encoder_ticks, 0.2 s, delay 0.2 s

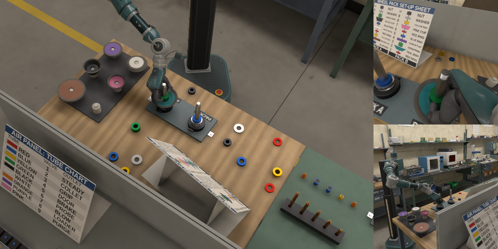R joints 62 60 -88 98 22 -48 116, 622 -262 931, 34 33 -88, 77 -63 6, 22, tips 17 21 107, 17 71 108, 6 45 66, -10 42 58, -21 40 53. Torso joints 788. Base. Camera 1716 -339 2506, -52 8 -85, 10 99 4
2758,2732,1051,3168,2302,1499,3372,22,17,21,107,17,71,108,6,45,66,-10,42,58,-21,40,53,788,0,0,2048

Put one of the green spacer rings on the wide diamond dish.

2756,2729,1051,3164,2302,1499,3373,25,16,19,107,17,74,108,6,45,66,-10,42,59,-22,40,53,788,0,0,2048
